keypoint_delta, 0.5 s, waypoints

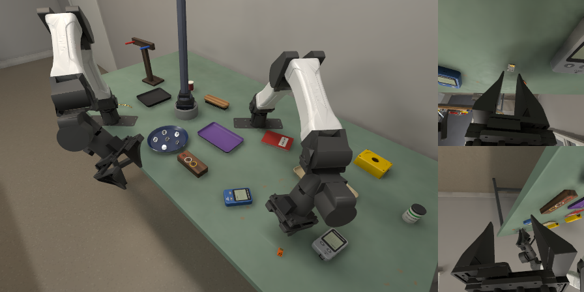R -238 499 410, 62 78 -14, 33 -9 94, 75. L 186 552 285, -37 91 -18, 41 -2 -91, 27. Camera 1371, 1 68 73, 100 -2 0

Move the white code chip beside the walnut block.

R500500500500500500500500500 L500506499500500500500500500
